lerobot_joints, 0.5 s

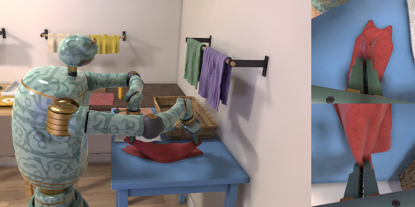R joints 95 4 -86 61 89 -81 64, 674 29 78, 41 16 -90, -34 94 1, 4. L joints 100 27 -93 126 120 -107 97, 370 68 78, -1 0 -100, 59 81 0, 4. Torso joints 235. Base. Camera 260 -1232 715, 15 93 -33, 99 -15 4
{"right_j1.pos": 94.9, "right_j2.pos": 3.5, "right_j3.pos": -86.2, "right_j4.pos": 61.0, "right_j5.pos": 88.7, "right_j6.pos": -80.7, "right_j7.pos": 63.6, "right_grip.pos": 3, "left_j1.pos": 99.9, "left_j2.pos": 26.7, "left_j3.pos": -92.9, "left_j4.pos": 126.1, "left_j5.pos": 119.9, "left_j6.pos": -106.7, "left_j7.pos": 97.1, "left_grip.pos": 3, "t1.pos": 235.4, "forward.pos": 0.0, "left.pos": 0.0, "turn_left.pos": 0.0}

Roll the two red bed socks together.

{"right_j1.pos": 90.9, "right_j2.pos": -1.5, "right_j3.pos": -87.2, "right_j4.pos": 54.0, "right_j5.pos": 84.0, "right_j6.pos": -75.7, "right_j7.pos": 61.2, "right_grip.pos": 0, "left_j1.pos": 93.7, "left_j2.pos": 31.0, "left_j3.pos": -95.2, "left_j4.pos": 127.1, "left_j5.pos": 111.5, "left_j6.pos": -105.1, "left_j7.pos": 93.6, "left_grip.pos": 0, "t1.pos": 235.5, "forward.pos": 0.0, "left.pos": 0.1, "turn_left.pos": 0.0}
